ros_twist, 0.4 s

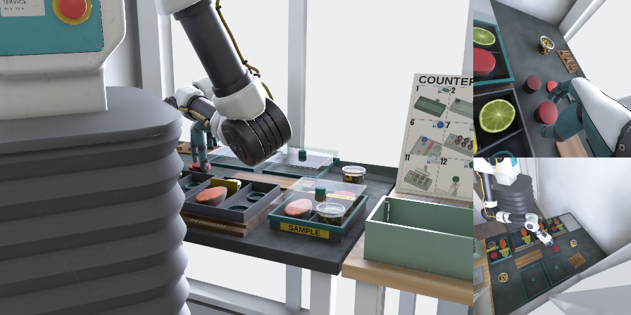R 409 -366 51, 0 0 -100, 99 -16 0, 53, tips 15 12 124, 24 81 126, 6 81 126, -10 40 64, -22 39 59. Base. Camera -807 33 439, 89 -36 -28, -38 -92 -2

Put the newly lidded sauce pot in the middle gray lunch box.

twist: {linear: {x: -0.001, y: 0.000, z: 0.022}, angular: {x: 0.00, y: 0.00, z: 0.00}}
gripper: {position: 0.053}
thumb: {thumb_x: 0.000, thumb_y: 0.000, thumb_z: 0.000}
index: {index_x: 0.000, index_y: 0.000, index_z: 0.000}
middle: {middle_x: 0.000, middle_y: 0.000, middle_z: 0.000}
ring: {ring_x: 0.000, ring_y: 0.002, ring_z: 0.004}
little: {little_x: 0.000, little_y: 0.000, little_z: 0.000}
cmd_vel: {linear: {x: 0.000, y: 0.000}, angular: {z: 0.000}}
